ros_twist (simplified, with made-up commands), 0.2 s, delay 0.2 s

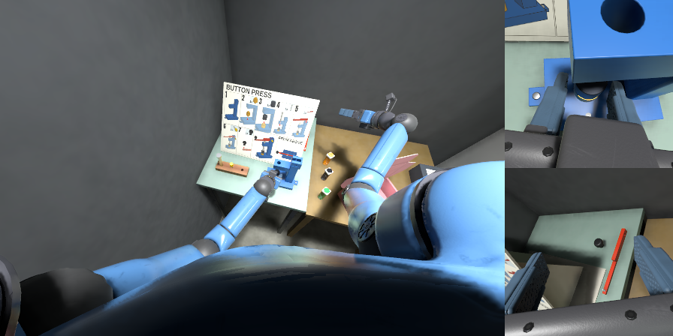R 632 -562 305, 84 24 -49, 4 -92 -39, 94. L 502 -204 65, 58 -46 -67, -62 -78 0, 46. Base. Camera 97 -12 859, 50 -9 -86, -17 -99 0

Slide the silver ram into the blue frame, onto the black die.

right_twist: {linear: {x: 0.000, y: 0.000, z: 0.000}, angular: {x: 0.00, y: 0.00, z: 0.00}}
right_gripper: {position: 0.094}
left_twist: {linear: {x: 0.072, y: 0.172, z: 0.068}, angular: {x: 0.16, y: 0.30, z: 0.23}}
left_gripper: {position: 0.046}
cmd_vel: {linear: {x: 0.000, y: 0.000}, angular: {z: 0.00}}
